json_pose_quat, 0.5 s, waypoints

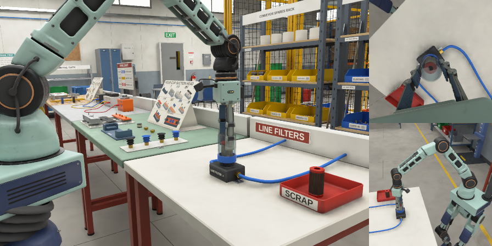R 506 -249 116, -1 -1 -100, 72 69 -1, 55. Base. Camera -289 -665 339, 80 58 -18, 58 -81 -3
{"arm": {"position": [0.506, -0.249, 0.116], "rotation": [0.003, -0.392, -0.920, 0.004], "gripper": 0.055}, "base": [0.000, 0.000, 0.000]}

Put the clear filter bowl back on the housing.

{"arm": {"position": [0.506, -0.249, 0.112], "rotation": [0.003, -0.436, -0.900, 0.004], "gripper": 0.041}}
